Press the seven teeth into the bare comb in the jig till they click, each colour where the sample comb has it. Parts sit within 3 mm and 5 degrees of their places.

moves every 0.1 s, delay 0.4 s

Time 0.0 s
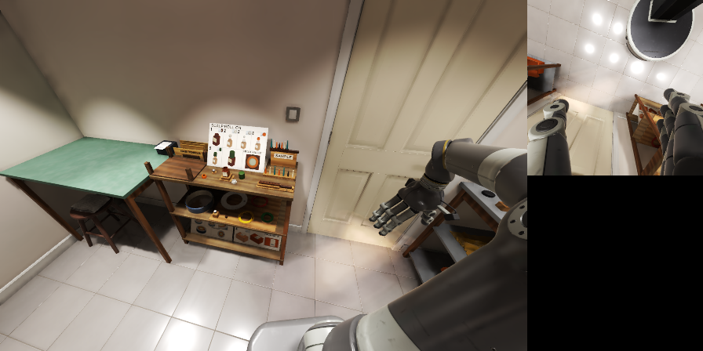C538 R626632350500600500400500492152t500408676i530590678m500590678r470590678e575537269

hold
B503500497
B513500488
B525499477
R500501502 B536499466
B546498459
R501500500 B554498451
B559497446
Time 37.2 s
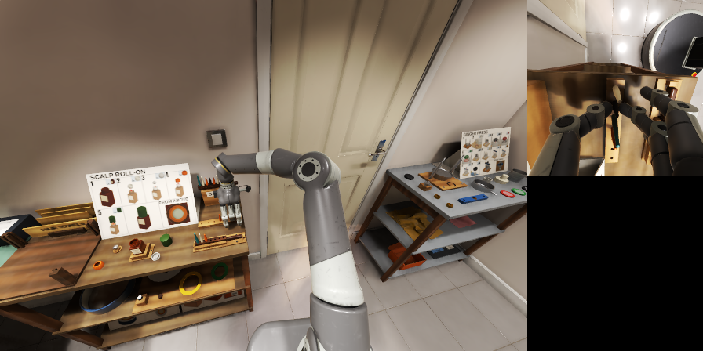C538 R461671392502600491521491403010t500484675i530552684m500516678r470549683e535571341

R500465498
R495463491m500499500
R488467481t500501500e497486488
R481478470
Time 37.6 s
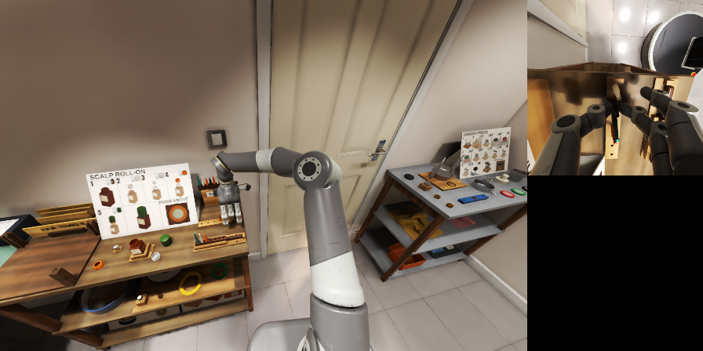C538 R461666392502600491521491403009t500484676i530552684m500517678r470549683e535568339

R478488464
R476494460
R476499460499500500500
R477504461
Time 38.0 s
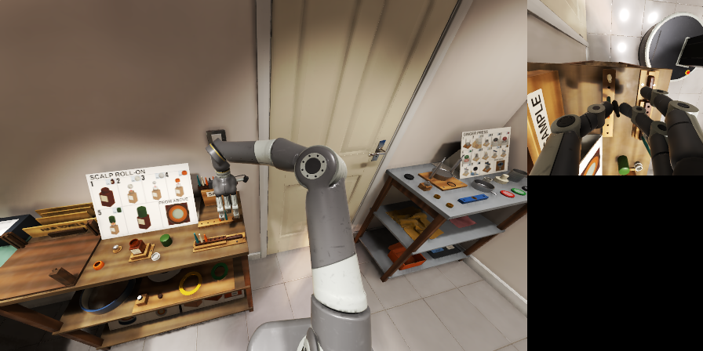C538 R458651386502600491521491403009t500484676i530552684m500517679r470549683e534561333

R479510464
R486519477
R494527491
R500525499499500500500
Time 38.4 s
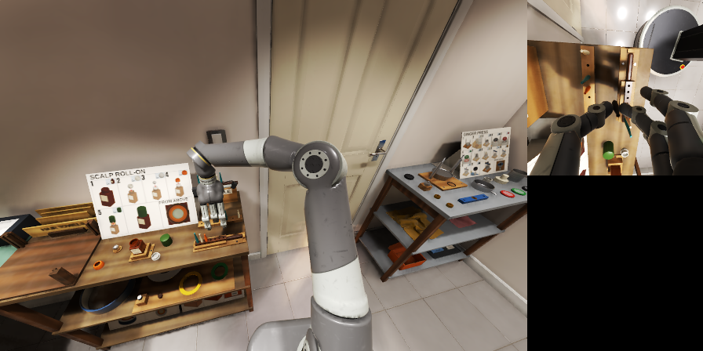C538 R447649369502600491521491403009t500484676i530552684m500517679r470549683e530557329

R501518500
R500508500
hold
R500500500
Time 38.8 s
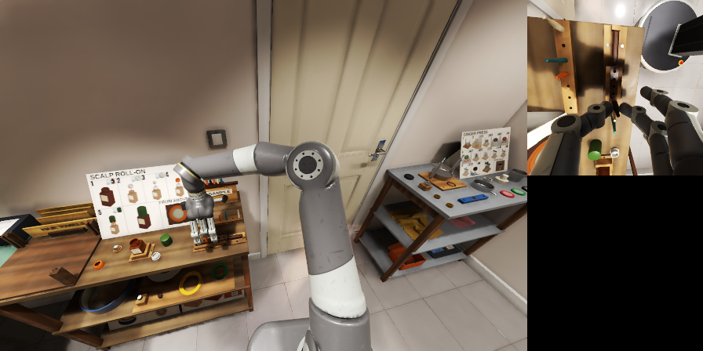C538 R442657360502600491521491403009t500484676i530552684m500517679r470549683e527558330

hold
Rt500504499i500543492m500492497r500542494
R501503499t500512495i500567478m500480491r500570479
R501507499t500519491i500554483m500469484r500557483e502504504
R500508500t500521489i500520491m500468483r500522490
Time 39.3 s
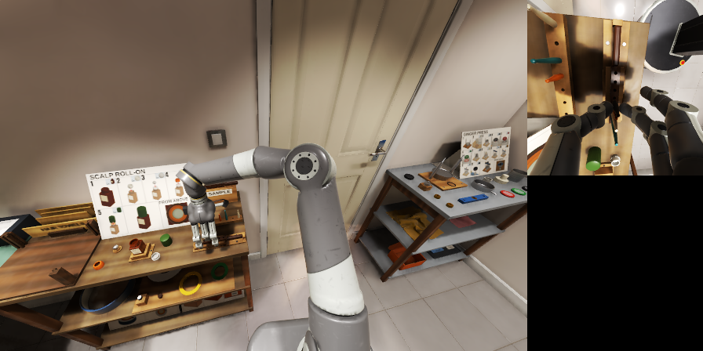C538 R442662360502599490521490403009t500484676i530552684m500517679r470549683e527560332

R500507501t500518491i500495503m500472486r500497501
R500507500t500512495m500480491r500492505
R500506499i500492505r500492505
R500504500i500494503r500491504
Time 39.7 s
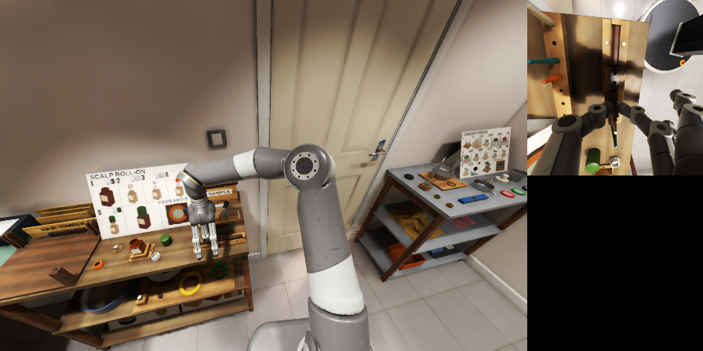C538 R442664360502599490521490403005t500486675i530610668m500514677r470610669e527561333

Rr500495503
Rr500496501
Ri500497501r500498501
R500500500
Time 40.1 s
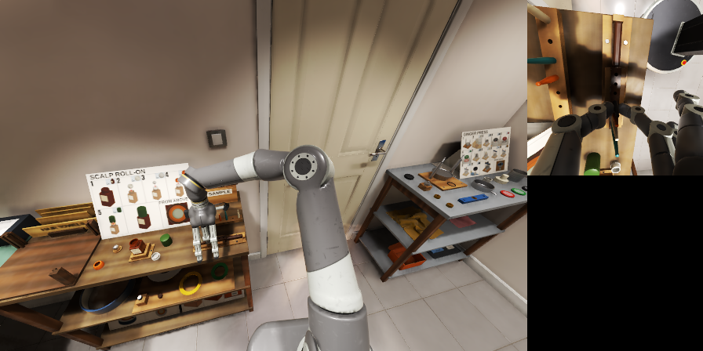C538 R442666360502599490521490403005t500486675i530601674m500514677r470601674e527562334

R500505500
R501509500
R501511500t500514494i500499500m500478490
R501512500t500517492m500473487
R500507499t500519491m500468484
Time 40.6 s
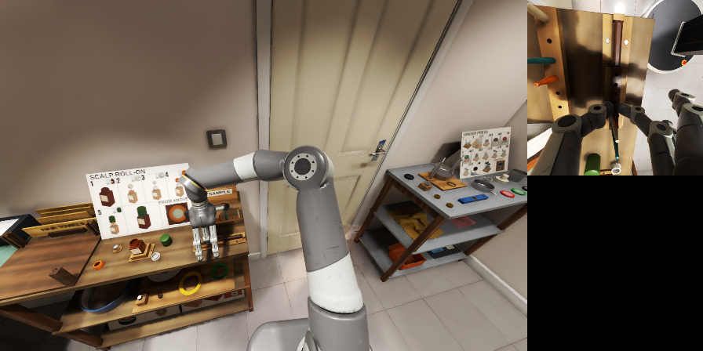C538 R442667360502599490521490403005t500486675i530596676m500514677r470595676e527562334

R501503499t500521490m500464481
Rt500524488m500460478
Rt500526486m500457474
hold
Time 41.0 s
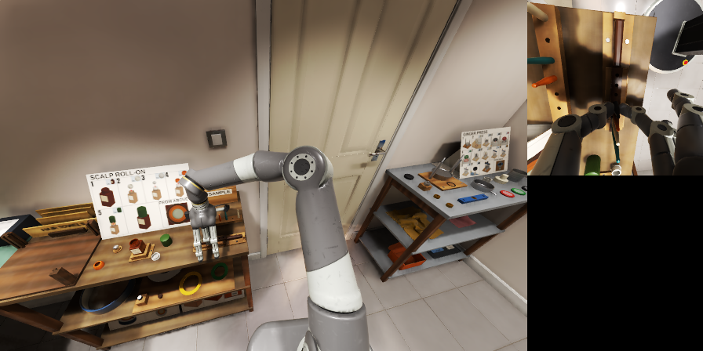C538 R442668360502600491521490403004t500488674i530595676m500515677r470595676e526563335

hold
Rt500490500i500495501m500506500r500497500
Rt500485500i500482506m500509500r500486505
Rt500486499i500481506m500508499r500481507
Rt500488499i500481505m500509500r500481506
R500499500t500499501i500481504m500501501r500481505
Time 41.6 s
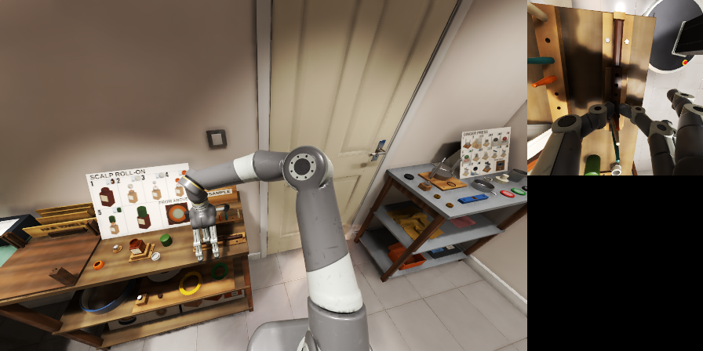C538 R442668360502600490521490403003t500488674i530595676m500514677r470595676e527563334

Rt500504502i500481503m500497502r500484503
Ri500483502r500486502
Rt500505502i500488500r500490501
Ri500491499m500498500r500492500
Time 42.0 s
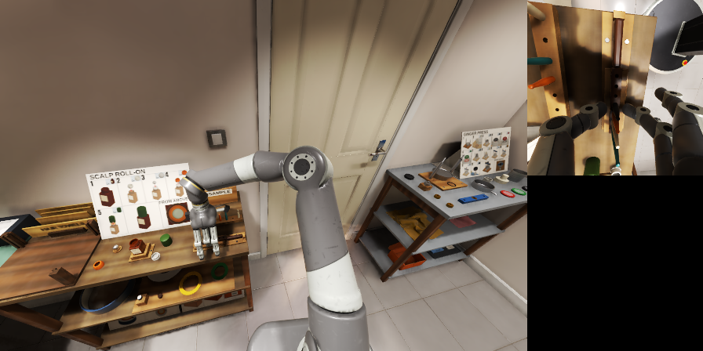C538 R442669360502599490521490403027t500473673i530571682m500523676r470573683e527563334

Ri500493499r500494499
Ri500493499r500494499
Ri500493498r500494499
R500498500i500499500r500499500
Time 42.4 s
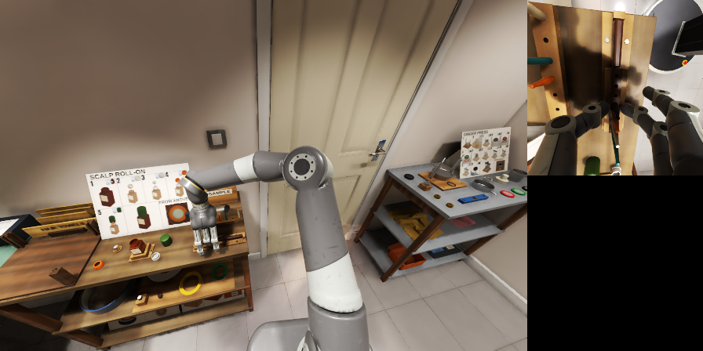C538 R442669360502599490521490403018t500478676i530555684m500519678r470560685e527563334

R500486500i500499500r500499500
R500473500i500499500r500499500
R501461502i500499500r500499500
R501457507
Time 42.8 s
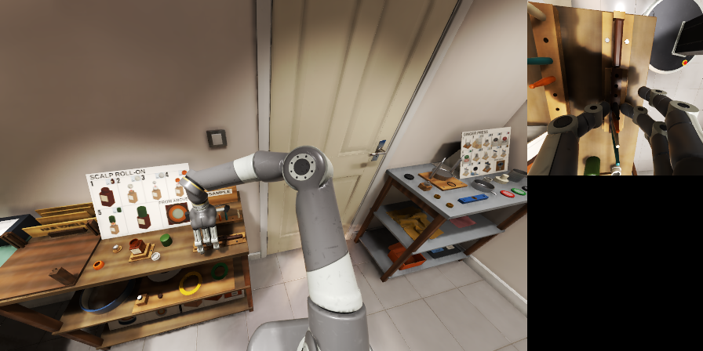C538 R442668360502599490521490403016t500479676i530546682m500519678r470553684e527563334

R504468525i500499500r500499500
R507485544i500499500e497512511
R509500555e495521519
R509511553e492524520
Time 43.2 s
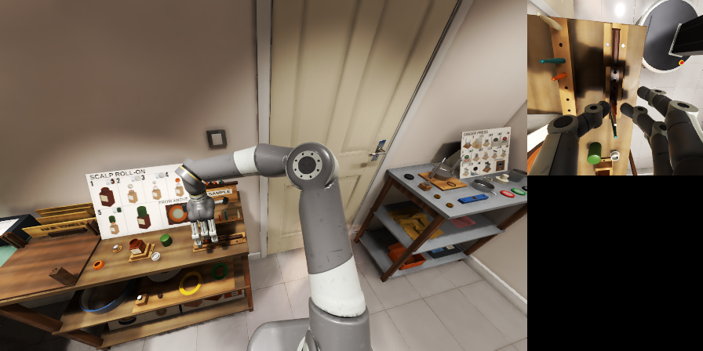C538 R442655361502600491521490403016t500480676i530546682m500519678r470552684e528558330

R506525538501500500500e493523518
R504538524e497522517
R502540512e499519514
R501535504
